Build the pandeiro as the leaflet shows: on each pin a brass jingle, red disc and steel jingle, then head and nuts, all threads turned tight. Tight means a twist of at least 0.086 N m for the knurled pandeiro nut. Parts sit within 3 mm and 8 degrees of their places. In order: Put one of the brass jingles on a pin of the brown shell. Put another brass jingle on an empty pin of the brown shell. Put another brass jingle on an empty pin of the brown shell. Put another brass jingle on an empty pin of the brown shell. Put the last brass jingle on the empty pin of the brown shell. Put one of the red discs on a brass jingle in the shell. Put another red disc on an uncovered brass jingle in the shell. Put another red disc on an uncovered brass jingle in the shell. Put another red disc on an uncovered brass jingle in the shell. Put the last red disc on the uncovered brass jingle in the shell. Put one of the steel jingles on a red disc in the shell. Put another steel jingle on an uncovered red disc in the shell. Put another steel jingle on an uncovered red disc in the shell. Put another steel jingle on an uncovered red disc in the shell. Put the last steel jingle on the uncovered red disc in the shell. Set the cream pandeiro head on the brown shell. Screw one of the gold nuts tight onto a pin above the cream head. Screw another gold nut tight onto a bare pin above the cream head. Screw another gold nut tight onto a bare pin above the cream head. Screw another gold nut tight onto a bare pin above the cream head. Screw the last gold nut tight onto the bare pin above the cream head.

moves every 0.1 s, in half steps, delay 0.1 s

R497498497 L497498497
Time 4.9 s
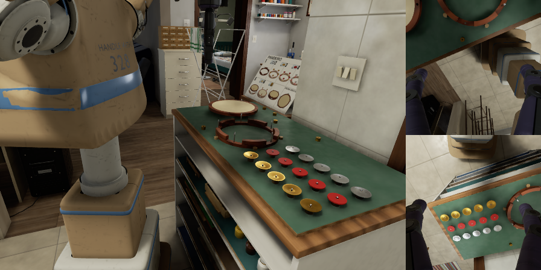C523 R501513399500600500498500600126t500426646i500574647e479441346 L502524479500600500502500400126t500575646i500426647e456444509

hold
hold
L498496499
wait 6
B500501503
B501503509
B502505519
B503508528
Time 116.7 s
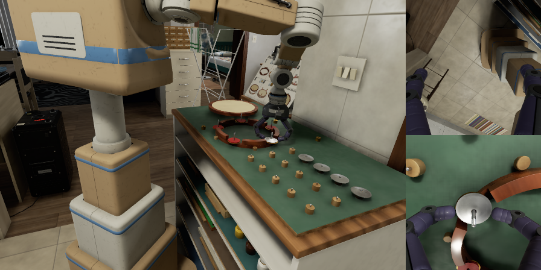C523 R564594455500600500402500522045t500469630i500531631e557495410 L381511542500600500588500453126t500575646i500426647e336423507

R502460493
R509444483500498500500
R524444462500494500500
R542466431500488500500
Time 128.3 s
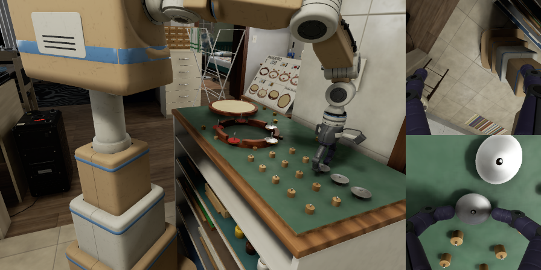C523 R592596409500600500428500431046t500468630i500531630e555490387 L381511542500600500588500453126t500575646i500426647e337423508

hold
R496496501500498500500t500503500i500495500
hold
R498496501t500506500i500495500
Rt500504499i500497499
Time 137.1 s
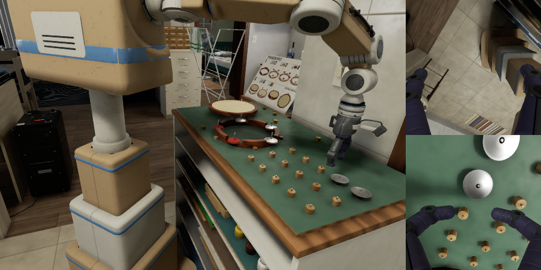C523 R596586397499600500429500430045t500469630i500530630e553486380 L381511541500600500588500453126t500575646i500426647e337423508

R508526479
R501516496
R498504499
hold
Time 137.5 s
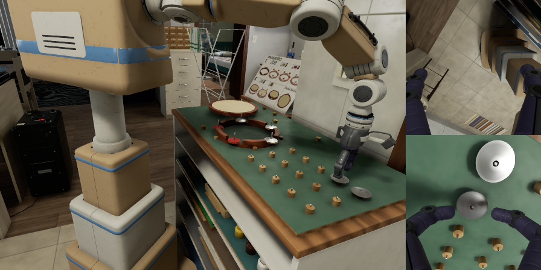C523 R598591393500600500428500430045t500469630i500530630e553489382 L381511542500600500588500453126t500575646i500426647e337423508

R496496499500500500500
hold
R496498501
R495506504
R493516506
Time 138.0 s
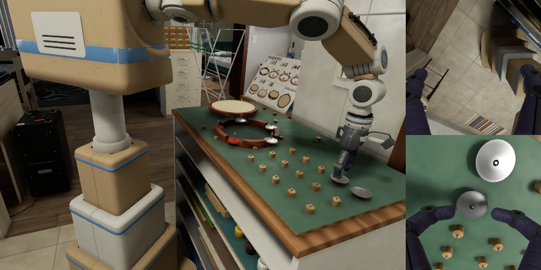C523 R598591393500600500428500430045t500469630i500530630e553489382 L381511541500600500588500453126t500575646i500426647e337423508

R495520506
R496518501
R498512499
hold
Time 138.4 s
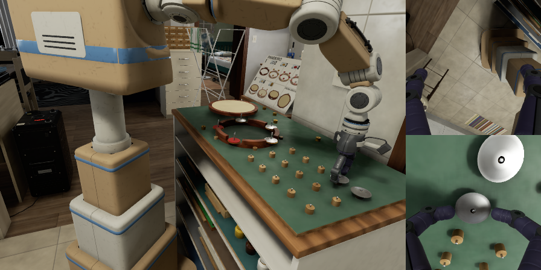C523 R598596394500600500428500430045t500469630i500530630e554491385 L381511542500600500588500453126t500575646i500426647e337423508

hold
hold
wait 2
R497494503
hold
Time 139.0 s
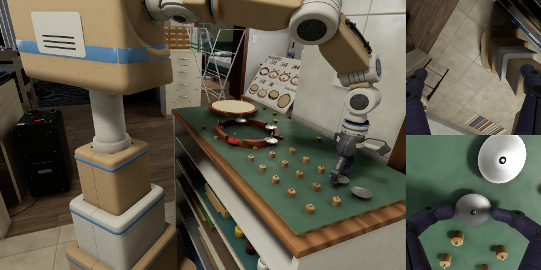C523 R598596394500600500428500430045t500469630i500530630e554491385 L381511542500600500588500453126t500575646i500426647e337423508

hold
hold
R496498495
R496498493
hold
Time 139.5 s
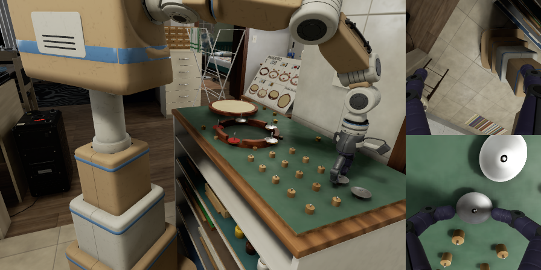C523 R598596394500600500428500430045t500469630i500530630e554491385 L381511542500600500588500453126t500575646i500426647e337423508

R498496499
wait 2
R498496501498500499500t500506500i500495501
hold
Rt500505500i500495500
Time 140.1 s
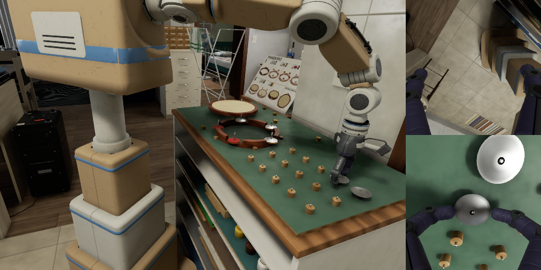C523 R598596394500600500428500430043t500470630i500530630e554491385 L381511542500600500588500453126t500575646i500426647e337423508

Rt500503499i500495498
hold
R498496499t500503499i500495498
R498484499
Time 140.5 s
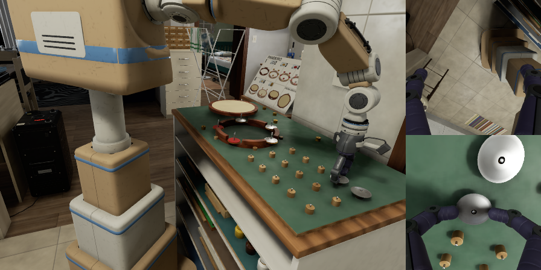C523 R598595394500600499428500430036t500473630i500526630e554491385 L381511542500600500588500453126t500575646i500426647e337422508

R496468501
R490446507500502500500
R478432519500504500500
R456446542500506500500
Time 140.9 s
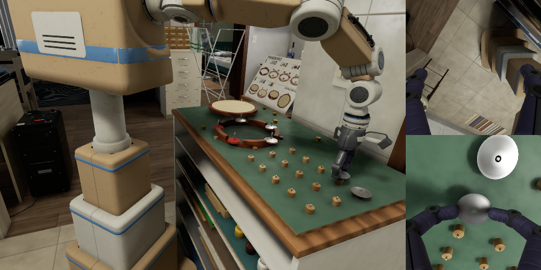C523 R597588395500600499427500431036t500474630i500526630e552486379 L381511541500600500588500453126t500575646i500426647e337423508

R436470567501508502500
R423488585501512502500
R417496593500512500500
R411498595500512500500
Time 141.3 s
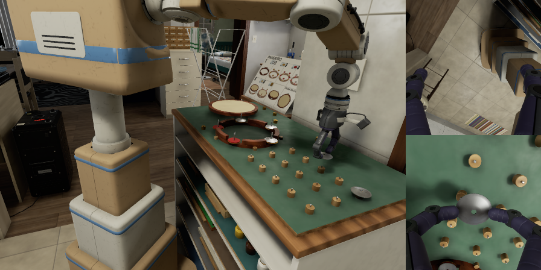C523 R584583409501600499423500436036t500474630i500526630e552485377 L381511542500600500588500453126t500575646i500426647e337422508

R411498593502512501500
R409496594502514501500
R408496598501514502500
R411498595501514502500
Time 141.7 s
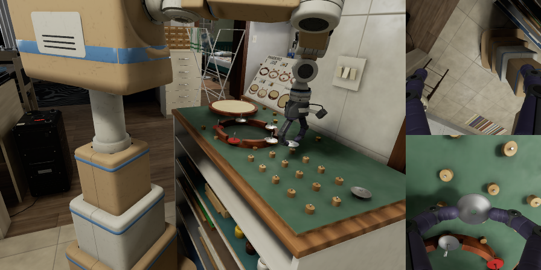C523 R566583429501600500418501443036t500473630i500526630e555487386 L381511541500600500588500453126t500575646i500426647e337422508

R413498594501514502500e520512588
R409498596501514502500e515512602
R411496595501514502500e509512608
R409498596501514502500e500514615
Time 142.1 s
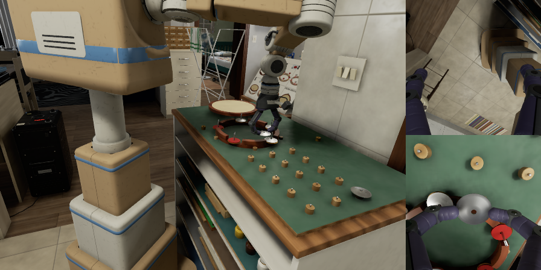C523 R551583446500600500413500450036t500473630i500526630e558489400 L381511542500600500588500453126t500575646i500426647e337422508

R410496598502512499500e489508626
R411496595502512499500e479500627
R411496593501514502500e467492629
R416496589501514502500e458496619
